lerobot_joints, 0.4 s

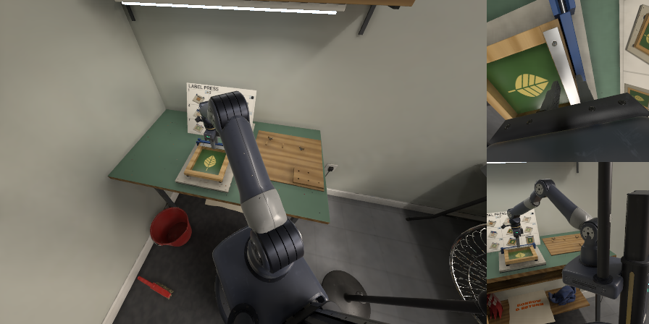R joints 2 61 54 0 66 -53, 656 -17 75, -1 0 -100, 78 -63 -1, 33. Torso joints 510. Base. Camera 10 120 729, 56 -27 -79, -44 -90 0
{"j1.pos": 1.8, "j2.pos": 61.2, "j3.pos": 53.5, "j4.pos": 0.2, "j5.pos": 65.8, "j6.pos": -53.1, "grip.pos": 30, "t1.pos": 509.8, "forward.pos": 0.0, "left.pos": 0.0, "turn_left.pos": 0.0}

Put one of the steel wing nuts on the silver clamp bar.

{"j1.pos": 4.1, "j2.pos": 58.1, "j3.pos": 55.1, "j4.pos": 0.0, "j5.pos": 67.0, "j6.pos": -48.6, "grip.pos": 30, "t1.pos": 509.8, "forward.pos": 0.2, "left.pos": 0.0, "turn_left.pos": 0.0}
